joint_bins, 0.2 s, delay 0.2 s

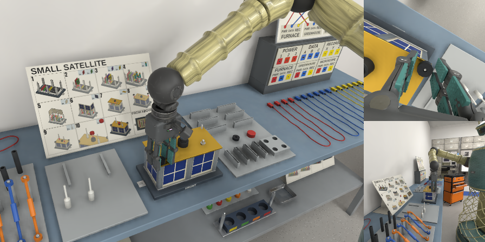R joints 110 18 61 102 -74 -66 -89, 695 64 942, 0 0 -100, 28 96 0, 36. Torso joints 655. Camera 333 580 1518, 42 -70 -57, -82 -56 9

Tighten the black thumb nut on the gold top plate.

128 128 128 128 128 128 127 0 128
